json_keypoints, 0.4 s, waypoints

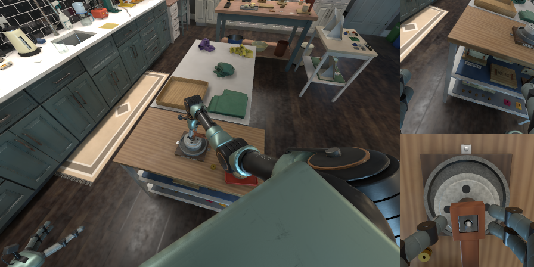R 613 -271 139, 6 3 -100, 74 -67 2, 49, tips 0 -33 145, 12 33 147, -12 33 147. L 432 367 179, 65 -57 -50, -56 -81 18, 126, tips 0 75 145, 12 -74 147, -12 -74 147. Base. Head -30 52. Camera 119 -36 841, 53 -31 -79, -50 -87 0
{"right": {"points": [606.3, -274.9, 258.3, 587.6, -248.3, 137.8, 638.3, -294.4, 139.3], "thumb": [0.0, -32.8, 145.1], "index": [11.5, 32.8, 146.8], "middle": [-11.5, 32.8, 146.9]}, "left": {"points": [353.1, 435.5, 239.0, 390.3, 308.2, 192.6, 472.8, 425.9, 166.1], "thumb": [0.0, 75.2, 145.4], "index": [11.5, -74.1, 146.5], "middle": [-11.5, -74.1, 146.5]}, "base": [0.0, 0.0, 0.000], "head": [-0.524, 0.908]}

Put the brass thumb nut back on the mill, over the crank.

{"right": {"points": [604.9, -274.6, 278.2, 585.8, -248.6, 157.4, 638.9, -294.4, 159.5], "thumb": [0.0, -33.1, 145.3], "index": [11.5, 33.9, 146.8], "middle": [-11.5, 33.8, 146.9]}, "left": {"points": [352.9, 435.5, 239.0, 390.2, 308.3, 192.5, 472.7, 426.0, 166.1]}, "base": [-0.1, -0.1, 0.000]}
